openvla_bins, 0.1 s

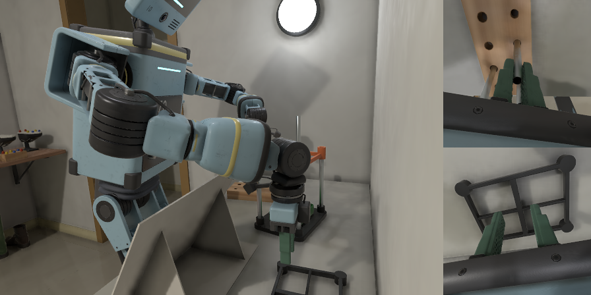R 140 222 584, 6 98 20, 38 -20 90, 36. L 156 76 1157, 6 98 19, -63 19 -76, 11. Base. Camera 1176, -6 -98 -19

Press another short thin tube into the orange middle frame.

128 128 128 128 128 128 83 131 114 123 128 127 128 0 128 128 128
